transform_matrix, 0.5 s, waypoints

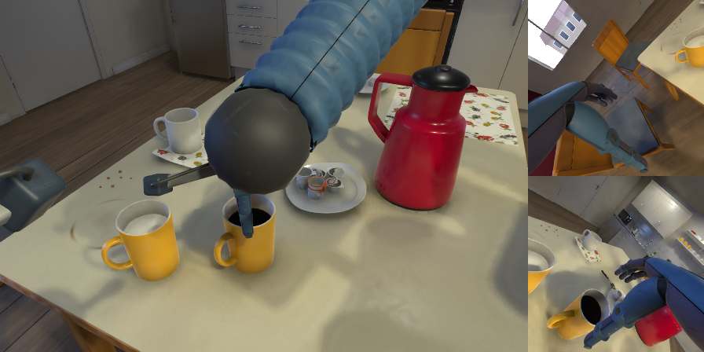R 741 -130 160, 15 -27 -95, 48 -82 31, 116, tips 15 -27 139, 23 111 142, 6 111 142, -10 111 138. L 761 248 234, 0 0 -100, -100 0 0, 116, tips 15 27 139, 23 -111 142, 6 -111 142, -10 -112 137. Camera 526 226 480, 37 -72 -59, -90 -44 -2
right matrix: 0.863 0.482 0.154 0.741 0.505 -0.819 -0.271 -0.130 -0.004 0.311 -0.950 0.160; gripper: 0.116; thumb: 0.015 -0.027 0.139; index: 0.023 0.111 0.142; middle: 0.006 0.111 0.142; ring: -0.010 0.111 0.138
left matrix: 0.001 -1.000 -0.002 0.761 -1.000 -0.001 0.000 0.248 0.000 0.002 -1.000 0.234; gripper: 0.116; thumb: 0.015 0.027 0.139; index: 0.023 -0.111 0.142; middle: 0.006 -0.111 0.142; ring: -0.010 -0.112 0.137

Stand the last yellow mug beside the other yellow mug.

right matrix: 0.867 0.474 0.151 0.741 0.498 -0.823 -0.273 -0.130 -0.005 0.312 -0.950 0.102; gripper: 0.101; thumb: 0.015 -0.012 0.143; index: 0.023 0.102 0.142; middle: 0.006 0.102 0.142; ring: -0.010 0.102 0.138
left matrix: 0.000 -1.000 -0.002 0.761 -1.000 0.000 0.001 0.248 -0.001 0.002 -1.000 0.235
